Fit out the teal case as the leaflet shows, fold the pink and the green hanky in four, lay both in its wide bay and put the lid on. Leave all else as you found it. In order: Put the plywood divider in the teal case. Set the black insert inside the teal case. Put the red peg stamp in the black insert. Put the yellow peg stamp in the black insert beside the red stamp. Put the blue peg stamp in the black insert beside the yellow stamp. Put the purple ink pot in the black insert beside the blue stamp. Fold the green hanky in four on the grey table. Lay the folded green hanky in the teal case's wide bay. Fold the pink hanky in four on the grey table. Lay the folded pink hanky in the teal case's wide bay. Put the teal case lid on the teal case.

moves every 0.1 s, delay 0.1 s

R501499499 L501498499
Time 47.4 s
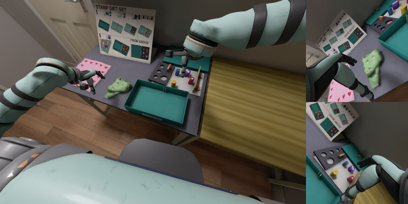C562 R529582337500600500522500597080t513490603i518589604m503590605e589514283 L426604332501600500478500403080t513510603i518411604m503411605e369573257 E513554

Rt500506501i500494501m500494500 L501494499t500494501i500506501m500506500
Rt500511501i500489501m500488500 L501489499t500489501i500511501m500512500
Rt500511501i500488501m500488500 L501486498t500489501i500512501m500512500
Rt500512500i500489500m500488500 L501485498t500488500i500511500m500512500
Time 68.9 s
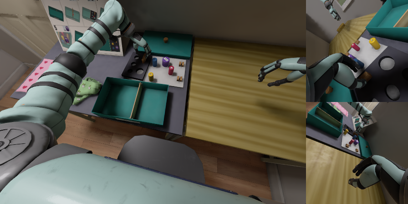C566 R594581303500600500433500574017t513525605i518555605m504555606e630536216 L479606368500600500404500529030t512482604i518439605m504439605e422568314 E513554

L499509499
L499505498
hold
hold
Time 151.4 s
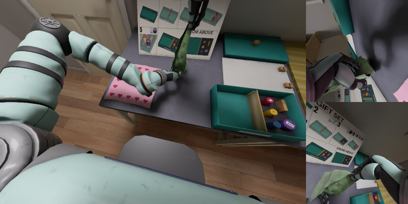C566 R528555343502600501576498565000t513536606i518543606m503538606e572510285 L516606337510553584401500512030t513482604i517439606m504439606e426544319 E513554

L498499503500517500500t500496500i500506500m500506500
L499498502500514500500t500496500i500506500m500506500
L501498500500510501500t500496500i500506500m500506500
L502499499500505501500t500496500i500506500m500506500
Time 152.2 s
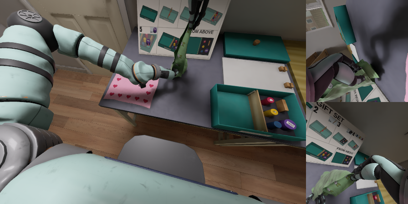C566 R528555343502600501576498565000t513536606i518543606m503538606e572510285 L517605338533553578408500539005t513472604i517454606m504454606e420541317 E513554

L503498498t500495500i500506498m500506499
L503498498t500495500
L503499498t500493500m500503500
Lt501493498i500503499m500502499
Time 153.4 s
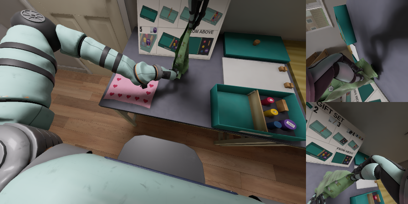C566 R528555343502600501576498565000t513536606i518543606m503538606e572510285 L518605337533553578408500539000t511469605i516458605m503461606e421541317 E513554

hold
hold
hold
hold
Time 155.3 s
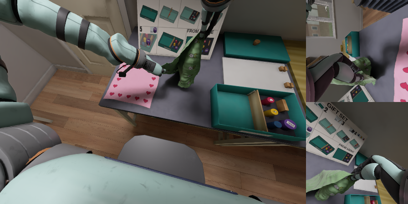C566 R535554329501600502561497579000t513536606i518543606m503538606e589510278 L501591326534580549417501556000t511469605i516458605m503461606e412509306 E513554

R514499471500488500500 L489456489483511514500e518462480
R513499471500488500500 L493453490483511515500e517475487
R513499472499489500500 L497453492484511516500e516486495
R512498474499489500500 L499455493485511516500e517494501
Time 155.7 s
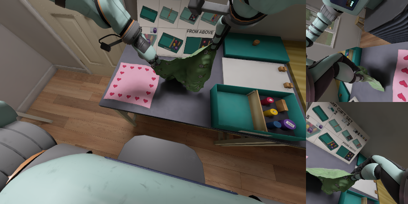C566 R541555317501600503546497589000t512536606i518543606m503538606e601512271 L495574321523595521428502569000t511469605i516458605m503461606e418492297 E513554

R511499476499490500500 L500459494487510514500e517499505
R509499481499493500500 L500469495491508511500e513502507
R505498488500496500500 L500480496494505507500e509504507
R501499494500498500500 L499490497497502504500e505504505
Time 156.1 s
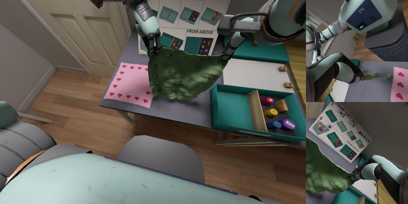C566 R546555307500600503532498595000t512536606i518543606m503539606e610514262 L494557318505600502438502578000t511469605i516458605m503461606e423490297 E513554

hold
R499498499
hold
hold
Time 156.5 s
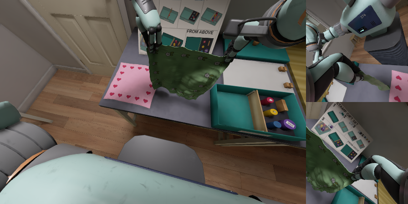C566 R546555305500600503531498595000t512536606i518543606m503539606e611515261 L494555317501600499439502579000t511469605i516458605m503461606e424491298 E513554

hold
hold
R499498499
hold
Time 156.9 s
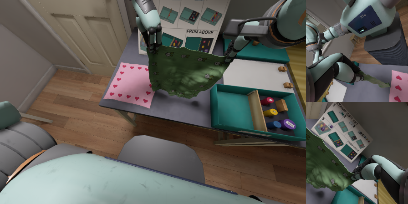C566 R546555305500600502531498595000t512536606i518543606m503539606e611515261 L494555317501600499439502579000t511469605i516458605m503461606e424491298 E513554

hold
hold
hold
hold
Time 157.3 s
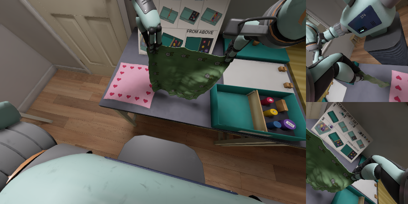C566 R546555305500600502531498595000t512536606i518543606m503539606e611515261 L494555317501600499439502579000t511469605i516458605m503461606e424491298 E513554

hold
hold
hold
hold
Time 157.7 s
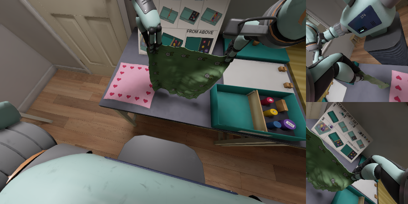C566 R546555305500600502531498595000t512536606i518543606m503539606e611515261 L494555317501600499439502579000t511469605i516458605m503461606e424491298 E513554

hold
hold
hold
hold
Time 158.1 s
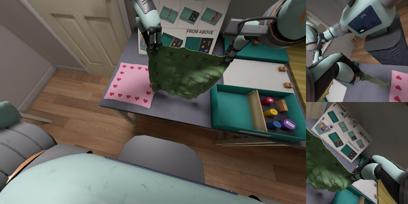C566 R546555305500600502531498595000t512536606i518543606m503539606e611515261 L494555317501600499439502579000t511469605i516458605m503461606e424491298 E513554

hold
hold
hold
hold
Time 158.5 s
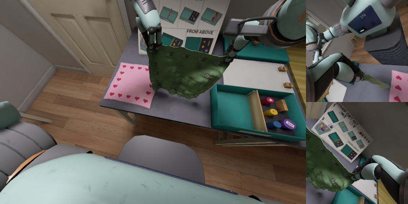C566 R546555305500600502531498595000t512536606i518543606m503539606e611515261 L494555317501600499439502579000t511469605i516458605m503461606e424491298 E513554

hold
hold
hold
R501501496497500500500 L501501497500499500500
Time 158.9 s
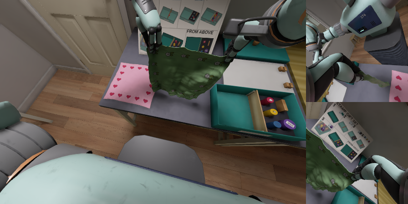C566 R546555305500600502531498595000t512536606i518543606m503539606e611515261 L494555317501600499439502579000t511469605i516458605m503461606e424491298 E513554

R502505494494500501500 L503506493
R505512490491500502500 L505512489500497500500
R508517488489500503500 L507517487500496500500
R509522492489500502500 L509521491500496500500
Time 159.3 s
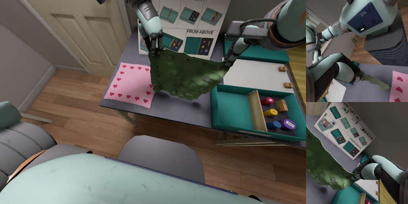C566 R547558303499600494531506595000t512536605i518543606m503539606e612516260 L495558315501600499437502578000t511469605i516458605m503461606e425491298 E513554

R510525500491500501500 L510524498500496499500
R510525512497500501500 L509525511500497499500
R509525522503500500500e503529507 L508525522500498500500
R507524527507500498500 L507524528
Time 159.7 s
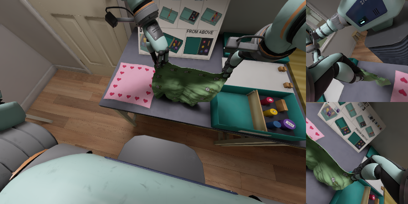C566 R552569303496598482530518594000t512536605i518543606m503539606e615523260 L499569315501600498433502574000t511469605i516458605m503461606e428495303 E513554

R506522529510500497500 L507523531
R506521530510500498500 L506522532
R506521531509500498500 L506521532502500499500
R507521531508500498500 L506520531504500499500
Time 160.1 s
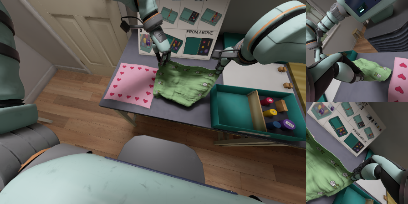C566 R555580316499600493531507595000t512536605i518543606m503539606e616535263 L503580329501600498433502574000t511469605i516458605m503461606e436505310 E513554

R506520531506500499500 L506520530505500499500
R506519530 L506519529506500499500
R506518530 L506518529507499499500
R506518530502500500500 L506518530508499498500
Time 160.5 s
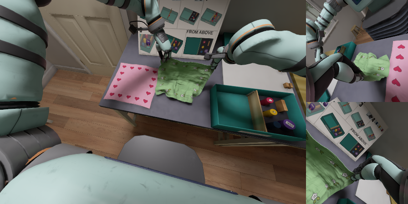C566 R558590330500600500531500595000t512536606i518543606m503539606e614545266 L506590342502600504433499574000t511469605i516458605m503461606e443515315 E513554

R506518530 L505518529508500498500
R505517529 L505517527507500499500
R504514526 L505515525507500499500
R503510519 L503511518505500499500
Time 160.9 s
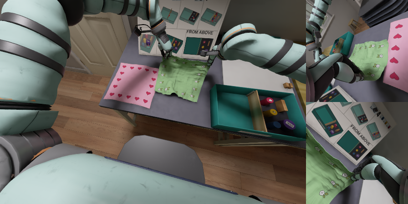C566 R561599344500600501531499595000t512536606i518543606m503539606e610552270 L509599356505599513432493573000t511469605i516458605m503461606e449525318 E513554

R502505512 L502506511504500499500
R501501505
hold
hold
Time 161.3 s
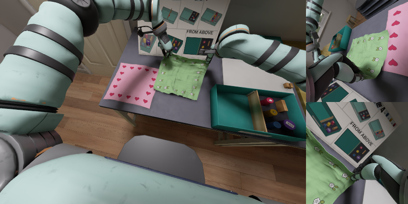C566 R563603350500600501531499595000t512536606i518543606m503539606e607555272 L510603362506598519433490573000t511469605i516458605m503461606e453531318 E513554

hold
L499499499
hold
R498498500
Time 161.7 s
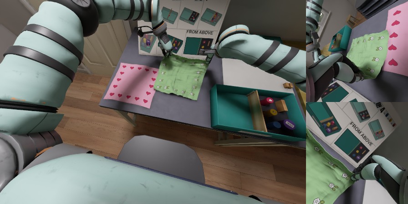C566 R563603350500600502531498595000t512536606i518543606m503539606e607555272 L510603362506598519432490573000t511469605i516458605m503461606e453531318 E513554

hold
hold
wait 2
R497496494 L497497495498500500500
R495494488 L494495490496501501500
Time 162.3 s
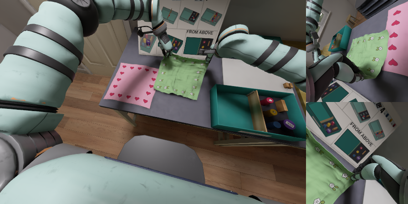C566 R562603350500600502531498595000t512536606i518543606m503539606e607555272 L510603362506598519432490573000t511469605i516458605m503461606e453531318 E513554

R491492481500501499500 L491492483493501502500
R488491474 L488490477491501502500e494490499
R486491470500502500500 L487491473490502502500
R486494467 L486495471491502502500
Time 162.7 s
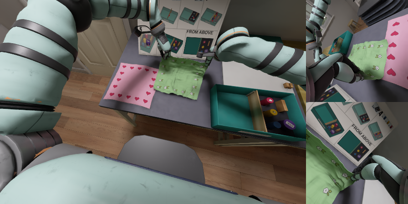C566 R559600343501600502532498595000t512536606i518543606m503539606e609554270 L507600355504599509434496575000t511469605i516458605m503461606e450527318 E513554

R487499466500502500500 L487500470493502502500
R487505466499503500500 L488505470496503501500
R488511467499503500500 L489510471498503501500
R489515468499502500500 L490514472499502500500
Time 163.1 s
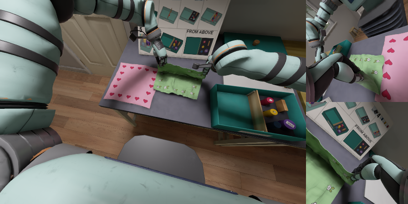C566 R553600328501600503535497594000t512536606i518543606m503539606e611553269 L501600343502600499436502577000t511469605i516458605m503461606e443522317 E513554

R490518470499502500500 L491518475500502500500
R491520473500502500500 L492520477500503500500
R492520476500502500500 L493520479
R493520479499502500500 L494520482500502500500
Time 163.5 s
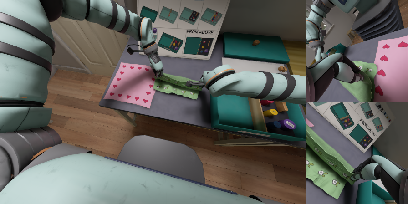C566 R549608316501600503538497592000t512536606i518543606m503539606e610557268 L498608332501600499439502579000t511469605i516458605m503461606e438522317 E513554

R494518483 L495518485
R495516487 L496515489
R497511492 L497511492
R498506495 L499506495
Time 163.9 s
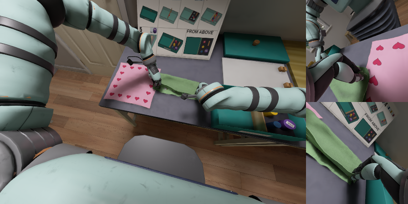C566 R547617308501600502540498592000t512536606i518543606m503539606e609564268 L495617325501600499441502580000t511469605i516458605m503461606e437525318 E513554

R499502497 L499502497
hold
hold
hold
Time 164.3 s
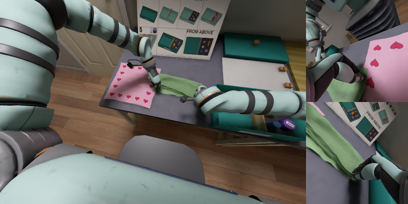C566 R546619307501600502540498592000t512536606i518543606m503539606e609565268 L495619324501600499441502581000t511469605i516458605m503461606e436526318 E513554

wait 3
L499498499
hold
hold
Rt502517494
Rt501508497i500496498m500503499 Lt502492497i501503499m500498499
Rt500491500i500511501m500518502 Lt502507499i502488501m500487500
Rt500479499i500521500m500527502 Lt502517499i502481500m500474501
Rt501478499i499521500m501521500 Lt501520500i501478500m501479500
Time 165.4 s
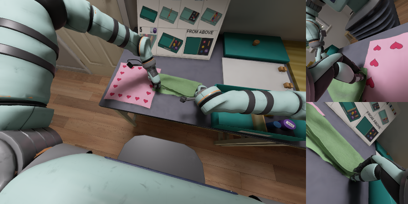C566 R546619307501600502540498592000t512535605i518545606m503543606e609565268 L495619324501600499441502581000t512469605i517457606m503457606e436526318 E513554

Rt500483499i499515499m501513498 Lt500514500i500484499m501486499
Rt500492499i500506499m500504498 Lt500506500
Li500497500
hold
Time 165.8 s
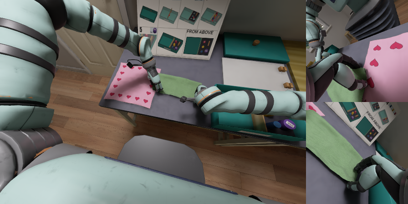C566 R546619307501600502540498592039t513514605i517565605m504565605e609565268 L495619324501600499441502580039t513487605i518435605m504436605e436526318 E513554

hold
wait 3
R499497499
R499494499
R500486500
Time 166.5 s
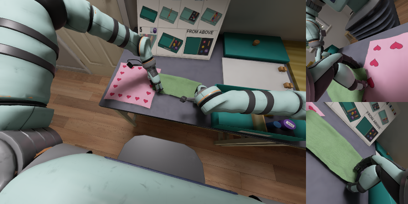C566 R546619307501600502540498592040t513513604i518565605m503565605e609565268 L495619324501600499441502580040t513487605i518434606m504435605e436526318 E513554

R500479504500497500500
R498481515500489500500
R497485527500481500500 L500496499e505498500
R497491535500474500500 L500492499
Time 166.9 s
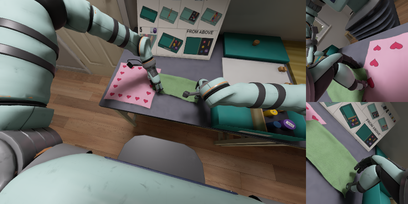C566 R546612312501600501529499596040t513513604i518565605m503565605e610561268 L495619324501600499441502580040t513487605i518434606m504435605e436526318 E513554

R496497538501470500500e505495496 L500488499
R493499532501469501500 L504486498500497500500
R490499523501468501500 L509485497500494500500
R487501515501468500500 L514488495499490500500
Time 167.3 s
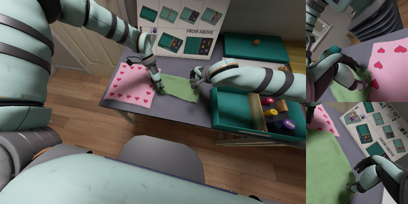C566 R543611327500600501485499599040t513513604i518565605m503565605e612558267 L496614324501600499438502579040t513487605i518434606m504435605e436522317 E513554

R486502510501469500500 L519492494499487500500
R485502507501469501500 L524497493500484500500
R484502506500469501500 L527500493500481500500
R484502505500469500500 L529502492500480499500
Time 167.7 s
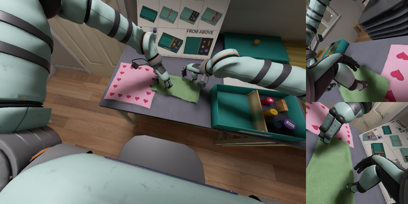C566 R537612331499600501441498581040t513513604i518565605m503565605e611557268 L506612322501600499423502563040t513487605i518434606m504435605e439520317 E513554

R484503505501469500500 L529503492501481499500
R484505505501469500500 L525505493501483499500
R485509504500471500500 L520508494500485499500
R489514502500480500500 L514510495500489500500
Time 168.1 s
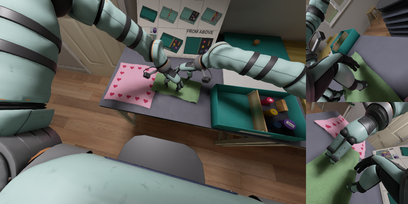C566 R530614334498600501411498545040t513513604i518565605m503565605e605558274 L518614319502600499408502540040t513487605i518434606m504435605e446519316 E513554

R494516501500489500500 L510511497500493500500
R498512500501495500500 L506510497
R499507499 L502509498501499499500
L500506499
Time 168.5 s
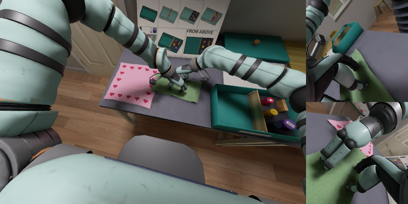C566 R528620335498600501405498531040t513513604i518565605m503565605e599564276 L522620318502600499405502531040t513487605i518434606m504435605e450522317 E513554

L499504500500500500500
hold
hold
Rt501504500i500497500m500497500 Lt500496500i500503500m500503500
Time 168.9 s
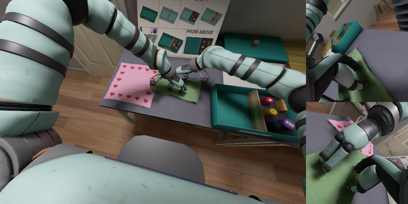C566 R528621336498600501405498531040t512512604i518565605m503565605e599565277 L522621318501600500405501531040t513487604i518434606m504435605e451524318 E513554

Rt501506500i500495500m500495500 Lt500494500i500506500m500505500
hold
Ri500496500m500495500 Li500506500m500505500
Ri500496500m500495500 Lt500495500i500506500m500505500
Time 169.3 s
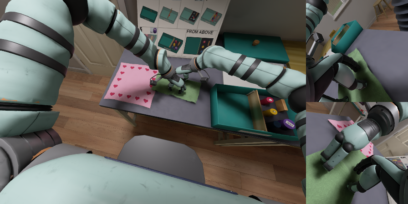C566 R528621336498600501405498531033t512515604i518561605m503561605e599565277 L522621318501600500405501531033t512485605i518439606m504439605e451524318 E513554

R500502499t500504500i500496500m500495500 Lt500495500i500506500m500505500
Ri500496500m500495500 Li500506500m500505500
Rt500504500i500496500m500495500 Lt500495500i500506500m500505500
Rt501504500i500496500m500495500 Lt500495500i500506500m500505500
